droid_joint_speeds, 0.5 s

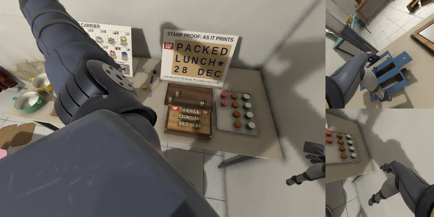R joints 52 45 -59 132 35 -98 69, 458 -146 261, 0 0 -100, 100 0 0, 96, tips 15 -12 123, 21 106 124, 4 106 125, -13 107 122, -28 104 102. L joints 33 98 -102 96 124 -54 -162, 82 518 41, 0 0 -100, 66 75 0, 96, tips 15 20 118, 21 -117 116, 4 -117 117, -12 -115 117, -28 -112 97. Torso joints 786. Base. Head 56 60. Camera 88 56 700, 28 41 -87, 83 -56 0

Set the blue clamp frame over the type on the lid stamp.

[0.00, -0.01, 0.00, 0.00, 0.00, -0.01, 0.00, 0.00, 0.000, 0.000, 0.000, 0.000, 0.000, 0.000, 0.000, 0.000, 0.000, 0.000, 0.000, 0.000, 0.000, 0.000, 0.000, 0.10, 0.08, 0.49, 0.52, -0.29, -0.30, 0.76, 0.00, 0.000, 0.000, 0.000, 0.000, 0.000, 0.000, 0.000, -0.002, 0.000, 0.000, 0.000, 0.000, 0.000, 0.000, 0.000, 0.000, 0.000, 0.000, 0.000, 0.00, 0.00]
